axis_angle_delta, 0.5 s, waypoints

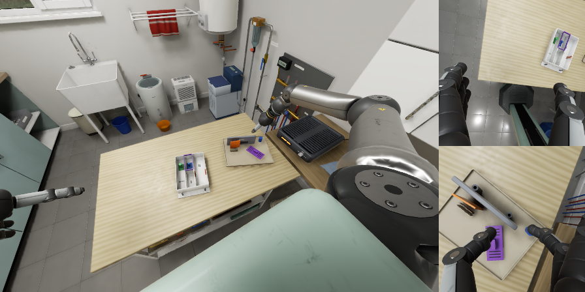R 600 -554 158, 38 9 -92, 34 -94 5, 48, tips 0 -33 145, 23 101 131, 0 32 147, -23 101 131. L 416 273 425, 37 -12 -92, -1 -99 12, 126, tips 0 76 145, 23 -74 147, 0 -74 147, -23 -74 147. Base. Head -28 50. Camera 122 -38 782, 56 -30 -77, -47 -88 0

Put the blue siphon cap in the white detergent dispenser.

right position: -0.6 -6.2 -7.0; rotation: 0.03 -0.15 -0.99 5.4; gripper: 4.8; thumb: 0.0 0.1 0.0; index: 0.0 0.2 -0.1; middle: 0.0 0.0 0.0; ring: 0.0 0.2 -0.1
left position: 0.0 0.0 0.0
base: 0.0 -0.1 0.0
